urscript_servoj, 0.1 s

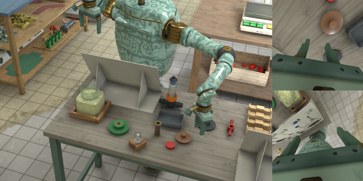R joints 143 29 -95 103 -91 119 -146, 400 -98 1173, 0 0 -100, 0 -100 0, 110. L joints 110 88 -108 83 121 -97 -10, 413 607 888, 1 0 -100, -56 -83 -1, 46. Torso joints 262. Base. Camera 1589 1124 2009, -64 -49 -59, -62 78 3
servoj([2.4918, 0.5034, -1.6641, 1.7993, -1.5904, 2.0758, -2.5398]) # right
rq_move(0) # right
servoj([1.9222, 1.5273, -1.8832, 1.4450, 2.1092, -1.6954, -0.1693]) # left
rq_move(148) # left
set_torso([0.262])
set_base([0.000, 0.000, 0.0000])

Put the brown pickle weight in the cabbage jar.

servoj([1.9027, 1.5064, -1.8871, 1.4928, 2.0921, -1.6649, -0.0326]) # left
